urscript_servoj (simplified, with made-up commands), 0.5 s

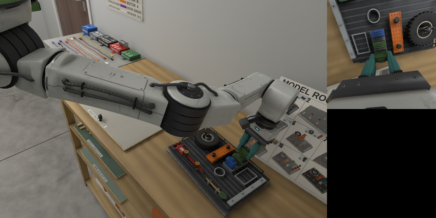R joints 57 77 -93 59 88 -90 12, 851 -333 76, -17 12 -98, 16 98 10, 34. Torso joints 469. Base. Camera 269 -532 649, 55 58 -60, 74 -67 3
servoj([0.9892, 1.3440, -1.6292, 1.0356, 1.5389, -1.5673, 0.2062])
rq_move(162)
set_torso([0.469])
set_base([0.000, 0.000, 0.0000])

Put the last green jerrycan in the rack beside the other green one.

servoj([1.0144, 1.3361, -1.6366, 1.0838, 1.5069, -1.5342, 0.2314])
rq_move(178)
set_base([0.000, 0.000, 0.0003])
